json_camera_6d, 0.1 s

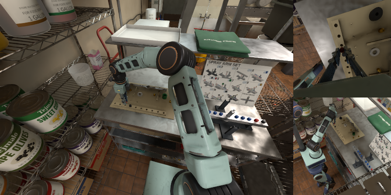R -156 24 785, -1 66 75, 23 -73 65, 18. Base. Camera 677, 0 -66 -75
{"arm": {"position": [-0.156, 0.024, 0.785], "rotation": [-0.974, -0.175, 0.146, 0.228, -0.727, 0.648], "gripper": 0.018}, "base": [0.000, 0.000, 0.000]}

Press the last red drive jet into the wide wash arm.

{"arm": {"position": [-0.113, 0.024, 0.774], "rotation": [-0.974, -0.174, 0.148, 0.229, -0.725, 0.650], "gripper": 0.000}, "base": [0.000, 0.000, 0.000]}
